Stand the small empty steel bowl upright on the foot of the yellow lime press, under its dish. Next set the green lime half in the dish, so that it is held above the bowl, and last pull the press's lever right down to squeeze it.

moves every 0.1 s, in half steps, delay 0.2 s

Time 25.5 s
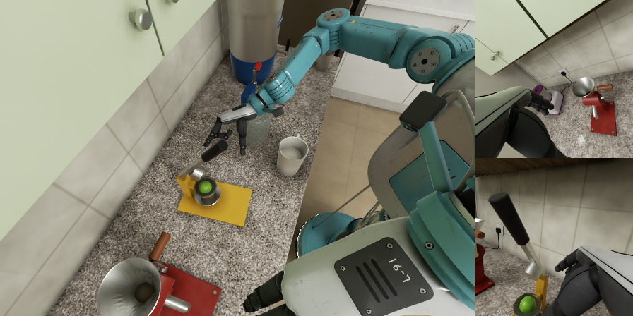C558 R487633345480578441403477502065t515492624i515601625m506544574e568592427 L514567253500600500592500540096t515512623i521394624m504394625e590551225

R501448496506464508500
R498450493506464508500
R495454488504462507500
R491456485504462507500
R489458480506462508500
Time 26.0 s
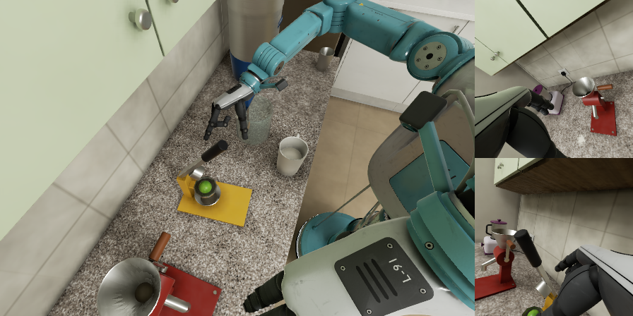C558 R488619344494581441410471469065t515492624i515601625m506544574e567587427 L514567253500600500592500540096t515512623i521394624m504394625e590551225

R485462479506462508500
R481468477506462508500
R479472476504466507500
R481478478504472507500
R486486484503480505500
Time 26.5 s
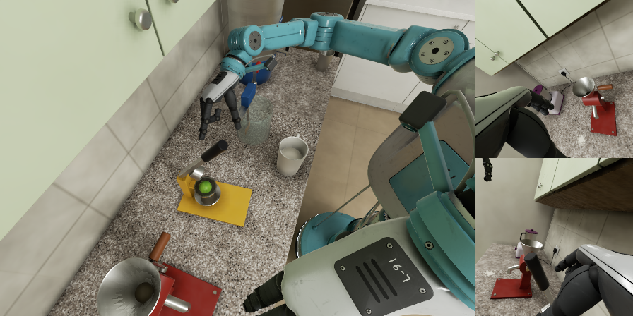C558 R484609338508584446428468439065t515492624i515601625m506544574e555599415 L514567253500600500592500540096t515512623i521394624m504394625e590551225

R492492492501490502500
hold
hold
hold
Ri501501500m500500501
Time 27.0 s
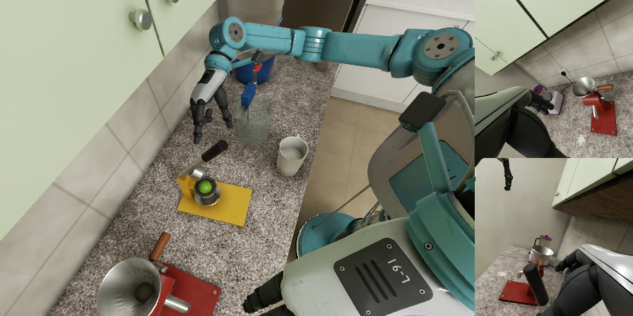C558 R482607336511585448435467432065t515492624i515601625m506544574e550600409 L514567253500600500592500540096t515512623i521394624m504394625e590551225

Rt500499500i502502500m500501512
Rt500497499i504503499m499511532
R500500500t500496499i505504499m498539547
Rm498559538
Rm499552519
Rm500525503
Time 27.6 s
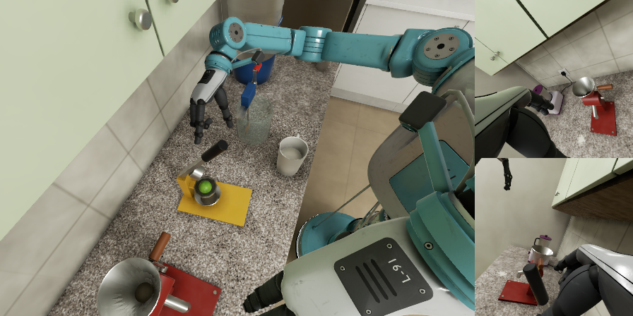C558 R482607336511585448435467432078t515489624i519602625m505564616e550600409 L514567253500600500592500540096t515512623i521394624m504394625e590551225

Ri501503499m500511500
hold
Rm500504500
hold
R498506491t500509502i500494501m500495500
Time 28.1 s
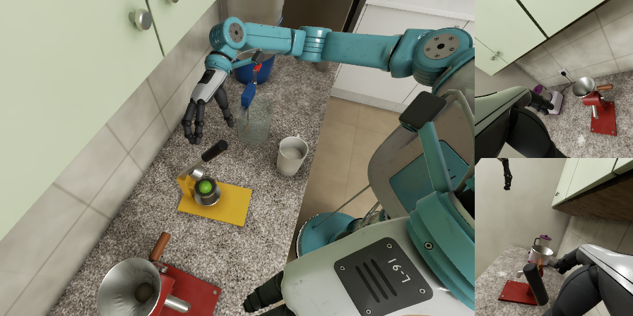C558 R482607336511585448435467432096t515488623i521605625m504606626e550600409 L514567253500600500592500540096t515512623i521394624m504394625e590551225

R496516474t500515501i500488501m500489500
R497526458t500514501m500488500
R497534450t500510500i500494499m500489500
R504538452t500510500i500493499m500488500
R517542459t500510500i500490500m500488500
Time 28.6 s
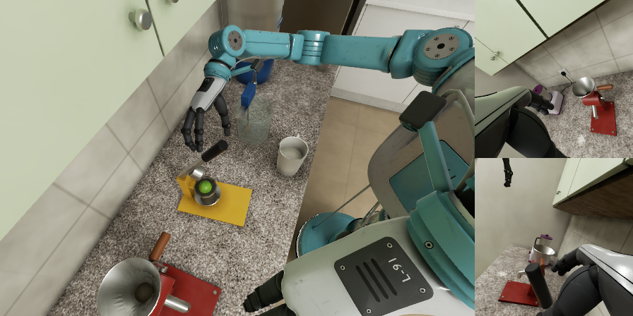C558 R481611330511585448435467432076t515502625i521592626m504595625e548603405 L514567253500600500592500540096t515512623i521394624m504394625e590551225

R528544470501500502500t500504500i500490500m500490500
R536544480t500502500i500496500m500495500
R535540486502500507500t500498500i500501500m500499500
R532534490502500515500t500505499i500498499m500498499
R531536492504500524500t500500499i500498500m500499500
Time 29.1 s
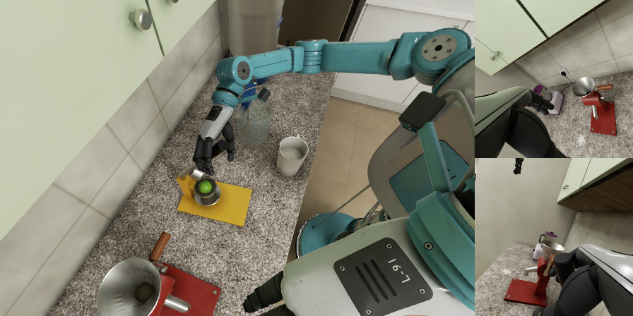C558 R488624321509586449436466431056t515511625i521583626m504582626e551608407 L514567253500600500592500540096t515512623i521394624m504394625e590551225

R535546493508500531500t500502500m500498500
R537554493509500536500i500499500m500500501
R535558493507500535500
R531560492508500533500
R527562491508498531500m500500499
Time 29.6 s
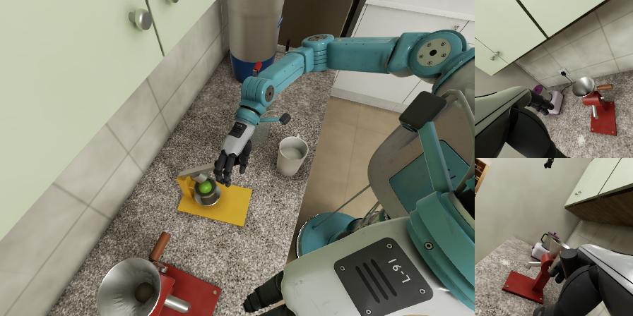C558 R496637319484588455447454429053t515513625i521580625m504580626e560610415 L514567253500600500592500540096t515512623i521394624m504394625e590551225

R524564494506498531500
R520564495506500531500
R515566498508500531500
R511568499508500531500
R504564499507502529500
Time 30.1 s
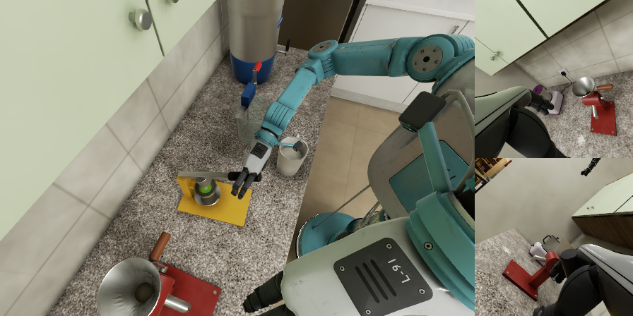C558 R501652317462583460461446425052t515513625i521580625m504580625e569622414 L514567253500600500592500540096t515512623i521394624m504394625e590551225

R500552500506502524500
R500540500506500518500
R498530499503500513500
R498524499501500511500
R498518501502500507500
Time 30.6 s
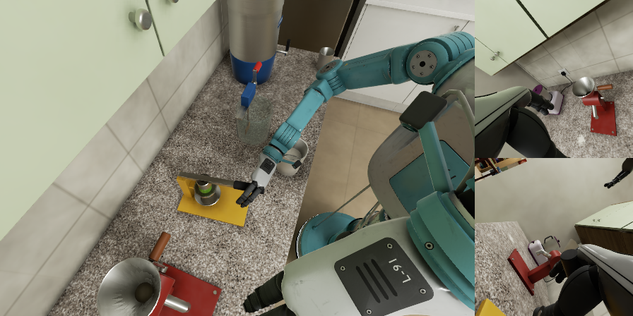C558 R501666317443574465473443422052t515513625i521580625m504580625e577632409 L514567253500600500592500540096t515512623i521394624m504394625e590551225

R499518502503500503500
hold
hold
hold
hold
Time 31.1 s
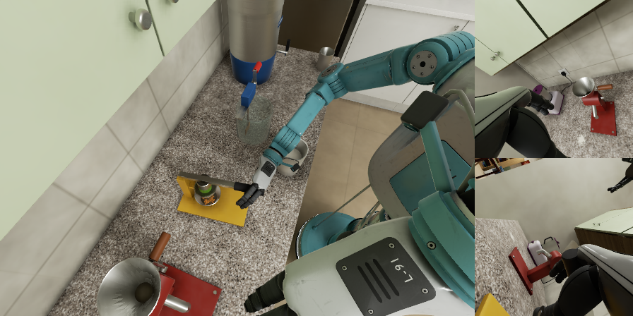C558 R501667317441573465475442422052t515513625i521580625m504580625e578633409 L514567253500600500592500540096t515512623i521394624m504394625e590551225

hold
hold
hold
hold
hold
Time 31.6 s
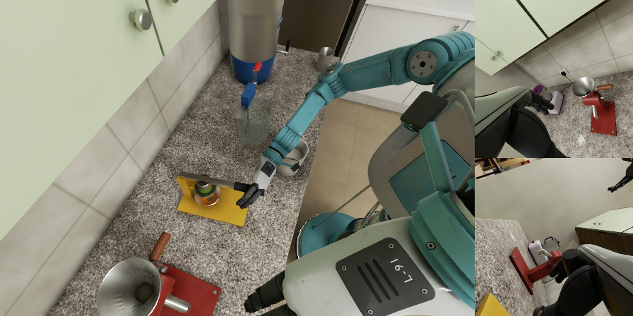C558 R501667317442573465475443422052t515513625i521580625m504580625e578633409 L514567253500600500592500540096t515512623i521394624m504394625e590551225

hold
hold
hold
hold
hold
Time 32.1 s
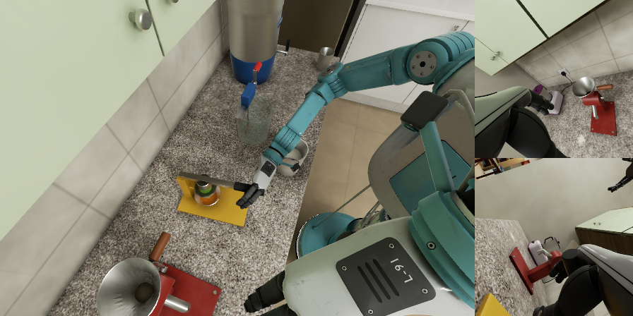C558 R501667317442573465475443422052t515513625i521580625m504580625e578633409 L514567253500600500592500540096t515512623i521394624m504394625e590551225

Ri501500501
hold
hold
hold
hold
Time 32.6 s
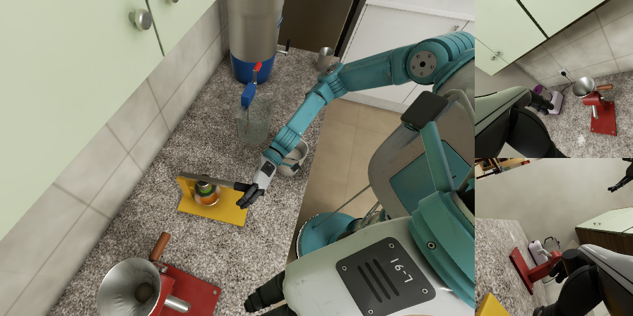C558 R501667317442573465475443422053t515513625i522581626m504580625e578633409 L514567253500600500592500540096t515512623i521394624m504394625e590551225

Ri499500499
hold
Ri499500499
hold
hold
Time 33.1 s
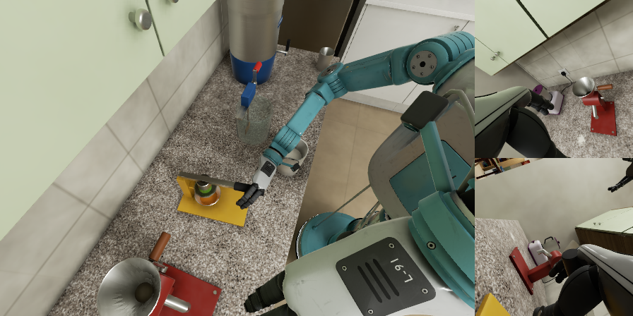C558 R501667317442573465475443422052t515513625i521580625m504580625e578633409 L514567253500600500592500540096t515512623i521394624m504394625e590551225

R500504500501502498500t500497500i500504500m500504500
R500492500500502494500t500491500i500511500m500509500
R500474500497500489500t500486500i500517500m500514501
R498454499494500482500t500484499m500515500
R498444499494500476500t500489500i500509500
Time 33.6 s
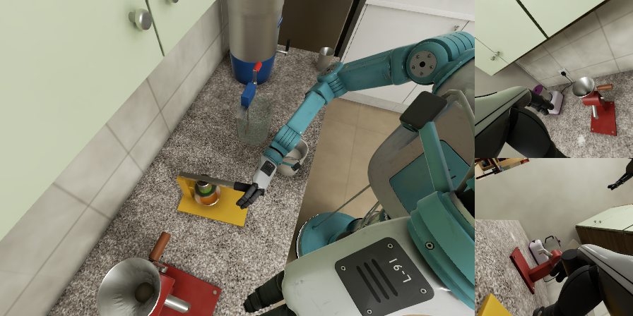C558 R501666317445576465472444422064t515508625i521587625m504586625e576631410 L514567253500600500591500540096t515512623i521394624m504394625e590551225

R496440501493500473500
R491438502493500471500t500498500m500502500
R487438503493500471500
R484440504493500471500
R480442505493500471500
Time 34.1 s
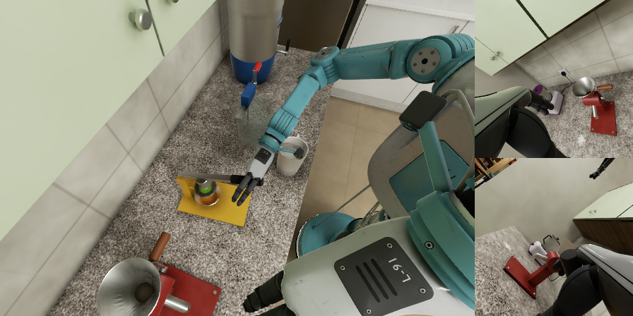C558 R500649317466585459457448426090t515495625i521600625m504599625e565616415 L514567253500600500592500540096t515512623i521394624m504394625e590551225

R476444506493500471500
R471446507493500471500
R469446506494500469500
R467448506492500467500
R465450507492500467500
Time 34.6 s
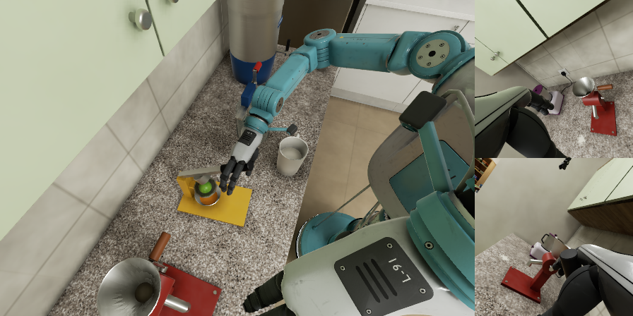C558 R495635319487588454445455429090t515494624i521600625m504599625e557606414 L514567253500600500592500540096t515512623i521394624m504394625e590551225

R463452509492500469500
R457450514493500480500
R455446521497500489500
R463442540
R476440560501500498500
